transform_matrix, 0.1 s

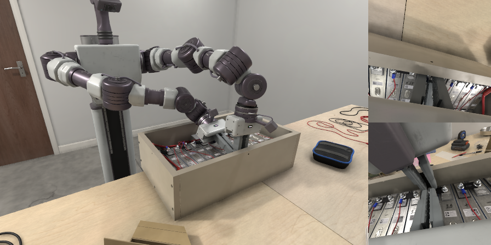R 675 235 109, 92 5 -39, 6 -100 0, 4. L 692 234 102, 5 -12 -99, 2 -99 12, 14. Camera 1075 -175 443, -81 46 -38, 50 87 -1
right matrix: 0.389 0.058 0.919 0.675 0.020 -0.998 0.054 0.235 0.921 -0.003 -0.390 0.109; gripper: 0.004
left matrix: 0.998 0.019 0.054 0.692 0.026 -0.992 -0.122 0.234 0.051 0.123 -0.991 0.102; gripper: 0.014

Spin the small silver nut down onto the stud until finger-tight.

right matrix: 0.392 0.058 0.918 0.675 0.022 -0.998 0.053 0.234 0.920 0.000 -0.393 0.107; gripper: 0.000
left matrix: 0.998 0.022 0.062 0.686 0.029 -0.992 -0.121 0.236 0.059 0.122 -0.991 0.102; gripper: 0.013
